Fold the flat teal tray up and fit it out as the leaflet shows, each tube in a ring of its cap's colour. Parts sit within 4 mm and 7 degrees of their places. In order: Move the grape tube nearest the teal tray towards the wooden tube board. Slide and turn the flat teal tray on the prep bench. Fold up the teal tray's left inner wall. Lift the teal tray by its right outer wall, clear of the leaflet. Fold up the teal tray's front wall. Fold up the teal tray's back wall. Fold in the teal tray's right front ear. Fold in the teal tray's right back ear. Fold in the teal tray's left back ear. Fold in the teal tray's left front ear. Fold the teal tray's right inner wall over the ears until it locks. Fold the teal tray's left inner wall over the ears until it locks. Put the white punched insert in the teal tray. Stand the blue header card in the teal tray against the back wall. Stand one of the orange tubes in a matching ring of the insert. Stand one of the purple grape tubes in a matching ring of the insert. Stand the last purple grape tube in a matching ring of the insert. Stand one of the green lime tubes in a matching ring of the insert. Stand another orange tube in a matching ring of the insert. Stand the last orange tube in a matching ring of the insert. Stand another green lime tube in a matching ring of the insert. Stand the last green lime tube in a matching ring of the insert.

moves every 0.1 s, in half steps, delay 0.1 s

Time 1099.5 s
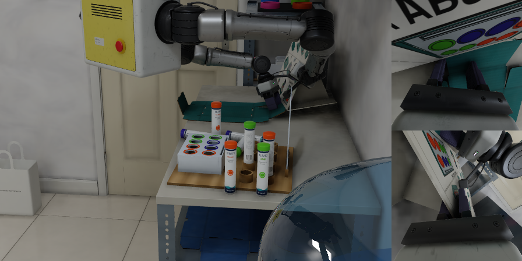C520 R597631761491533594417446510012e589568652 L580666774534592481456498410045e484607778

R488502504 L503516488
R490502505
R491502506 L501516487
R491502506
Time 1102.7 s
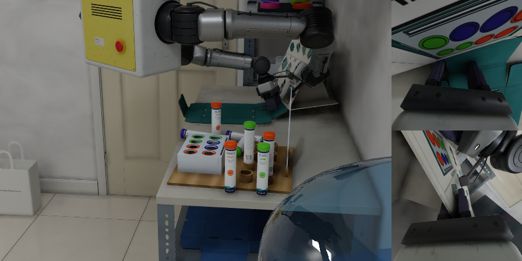C520 R600630760487529595417444506011e589567654 L580666771535592482458498409048e484608778

hold
L500516474
hold
L500516474
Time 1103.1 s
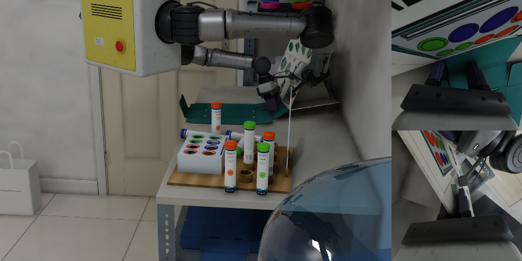C520 R600630760486529595417444505011e589567654 L580666771535592482458498409048e484608778

hold
R490506513
L501516475
hold
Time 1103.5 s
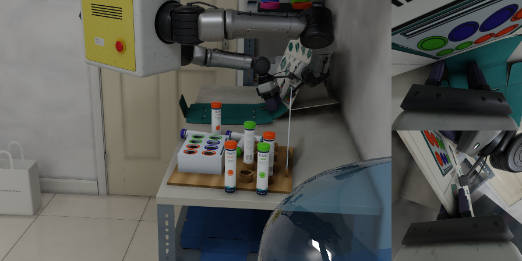C520 R600630760487529595417444505011e589567654 L580666771535592482458499409048e483608778

hold
hold
hold
R491508511
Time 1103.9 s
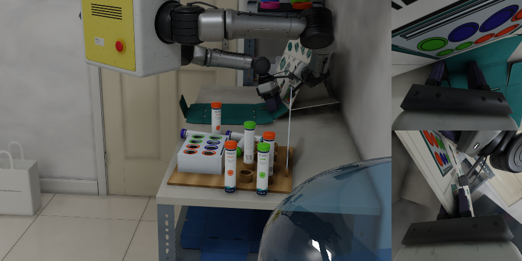C520 R599630760486528595417444505012e589567654 L580666771535592483458499409048e483608778

hold
hold
hold
hold
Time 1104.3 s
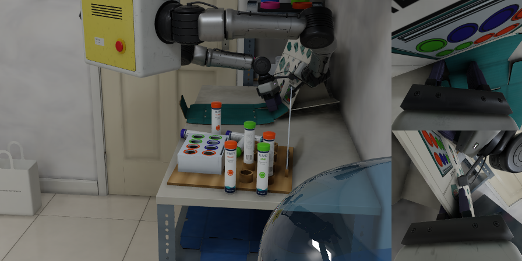C520 R600630761486528595417444505012e589567654 L580666771534592482458498409048e484608777

hold
hold
hold
hold
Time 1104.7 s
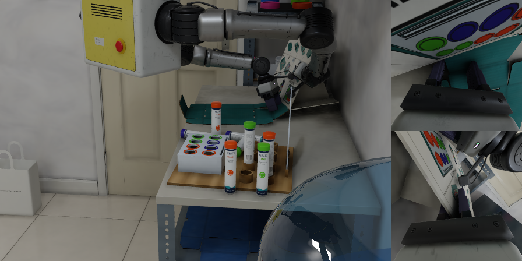C520 R599630760486528595417444505012e589567654 L580666771534592482457498410048e484608777

hold
hold
hold
R492506509492504505500 L500514481504504500500
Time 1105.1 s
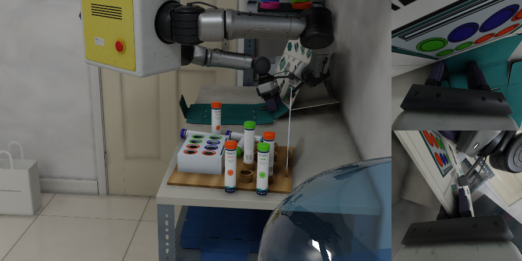C520 R599630761486528595417444504012e589567654 L580666771534592482458498409048e484608778

R493504507493504503507 L500512486502504501509
R494504506493504503500 L501510491503502499510
R497504505496504502510 L500506496500500500500
R498502503496502502503 L499506497
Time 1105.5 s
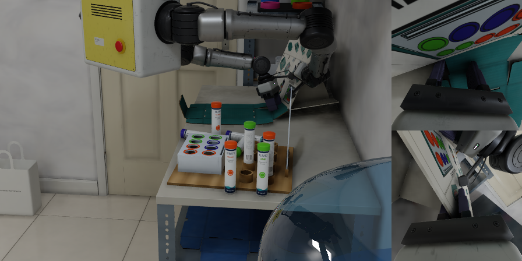C520 R599630760486527595417445504015e589568654 L580666771535592482458498409046e483608778

R501502498497500501500 L500500500500502500505
R505504496500500496500 L499500502501506498500
R508508495503498492500 L496500502501510498497
R507508497504496490500 L492498502503514499500
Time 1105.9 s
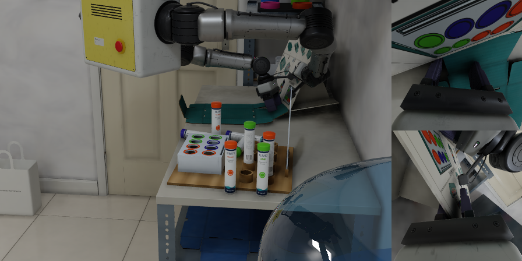C520 R600630760487527595416446503014e589568654 L579666771534592481455498411057e483608778

R508506498503496488500 L493498500503514499505
R508506498502496489500 L491500499503516499500
R506506499503498492500 L493500500502516501504
R497516498 L493500500502514501500
